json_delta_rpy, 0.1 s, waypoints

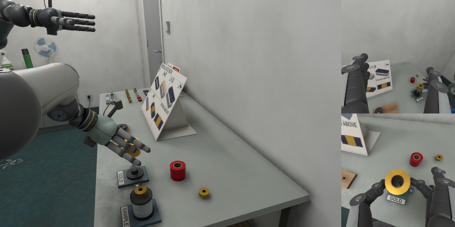R 454 -343 130, 67 -14 -73, -21 -98 0, 46, tips 0 -33 145, 23 79 145, 0 31 146, -23 78 145. L 516 -42 491, 59 -79 -15, -80 -60 2, 126, tips 0 76 145, 23 -74 147, 0 -74 147, -23 -74 147. Base. Camera 131 -853 476, 65 65 -39, 69 -72 -5

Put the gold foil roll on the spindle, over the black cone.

{"right": {"position": {"x": 0.0, "y": 0.0, "z": -4.0}, "rotation": {"roll": 0.0, "pitch": 0.0, "yaw": -0.5}, "grip": 0.25, "thumb": {"thumb_x": 0.0, "thumb_y": 7.9, "thumb_z": -1.3}, "index": {"index_x": 0.0, "index_y": -0.3, "index_z": 0.2}, "middle": {"middle_x": 0.0, "middle_y": -13.1, "middle_z": -2.8}, "ring": {"ring_x": 0.0, "ring_y": -0.1, "ring_z": 0.1}}, "left": {"position": {"x": 0.5, "y": -0.2, "z": -0.2}, "rotation": {"roll": -0.1, "pitch": -0.1, "yaw": 0.0}}, "base": {"forward": 0.3, "left": 0.3, "turn_left": 0.0}}
